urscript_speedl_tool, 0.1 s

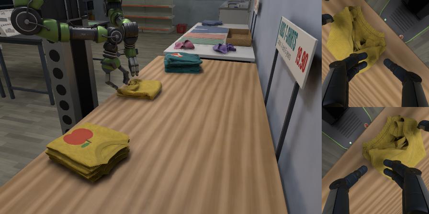R -199 433 1111, 30 94 17, 77 -35 53, 36, tips 0 -27 145, 12 26 146, -12 26 146. L -149 432 1272, 15 94 -32, -33 35 88, 36, tips 0 28 145, 12 -26 146, -12 -26 147. Base. Camera 504, 0 45 89, 100 0 0

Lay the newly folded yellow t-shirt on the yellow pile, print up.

speedl(in_tool([-0.001, 0.004, -0.005, 0.00, 0.00, 0.00]), a=5) # right
rq_move(183) # right
set_thumb([0.000, 0.000, 0.000]) # right
set_index([0.000, 0.000, 0.000]) # right
set_middle([0.000, 0.000, 0.000]) # right
speedl(in_tool([0.000, 0.000, 0.000, 0.00, 0.00, 0.00]), a=5) # left
rq_move(181) # left
set_thumb([0.000, 0.000, 0.000]) # left
set_index([0.000, 0.000, 0.000]) # left
set_middle([0.000, 0.000, 0.000]) # left
set_base([0.000, 0.000, 0.00])
